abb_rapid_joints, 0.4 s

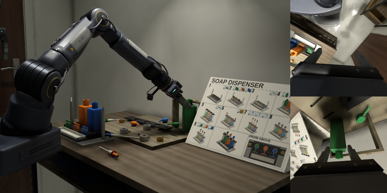R joints -4 55 -47 75 -27 15 62, 631 -527 916, 42 -57 -71, 81 59 0, 58. L joints -25 -8 -8 110 -20 84 20, 311 230 1123, 0 0 -100, 0 100 0, 110. Torso joints 519. Base. Camera -790 -903 1192, 92 37 -16, 37 -93 0
T_ROB_R: MoveAbsJ [-4.4,54.9,-47.0,75.0,-27.3,15.3,61.7], vmax, fine, tool0;
T_ROB_R: g_MoveTo 58.5;
T_ROB_L: MoveAbsJ [-24.8,-8.1,-8.4,109.9,-20.5,84.4,19.7], vmax, fine, tool0;
T_ROB_L: g_MoveTo 110.0;
Set_torso [519.1];
Set_base [0.0,0.0,0.0];

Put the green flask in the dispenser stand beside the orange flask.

T_ROB_R: MoveAbsJ [-2.8,56.1,-46.2,73.1,-27.0,15.3,61.4], vmax, fine, tool0;
Set_base [0.1,-0.1,0.0];
